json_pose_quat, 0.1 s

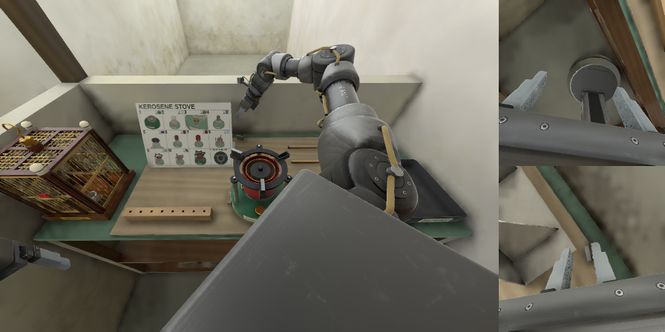R 632 -597 186, 50 16 -85, 31 -95 0, 28. L 440 189 260, 0 0 -100, -8 -100 0, 97. Base. Head -49 49. Camera 102 -59 646, 43 -50 -75, -75 -66 0
{"right": {"position": [0.632, -0.597, 0.186], "rotation": [0.044, -0.949, -0.151, -0.271], "gripper": 0.028}, "left": {"position": [0.440, 0.189, 0.260], "rotation": [0.001, 0.999, -0.041, -0.001], "gripper": 0.097}, "base": [0.000, 0.000, 0.000], "head": [-0.856, 0.854]}

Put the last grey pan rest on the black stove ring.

{"right": {"position": [0.632, -0.597, 0.140], "rotation": [0.043, -0.949, -0.151, -0.272]}, "head": [-0.854, 0.854]}
